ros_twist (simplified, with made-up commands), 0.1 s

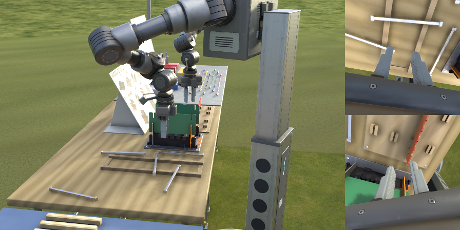R 361 -169 149, 0 0 -100, -60 -80 0, 27. L 226 300 146, 0 0 -100, 35 -94 0, 33. Base. Camera -553 1608 708, 47 -83 -31, -87 -50 1

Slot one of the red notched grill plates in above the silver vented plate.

right_twist: {linear: {x: 0.000, y: -0.088, z: -0.056}, angular: {x: -0.08, y: -0.03, z: -0.79}}
right_gripper: {position: 0.027}
left_twist: {linear: {x: 0.000, y: 0.000, z: 0.000}, angular: {x: 0.00, y: 0.00, z: 0.00}}
left_gripper: {position: 0.033}
cmd_vel: {linear: {x: 0.000, y: 0.000}, angular: {z: 0.00}}
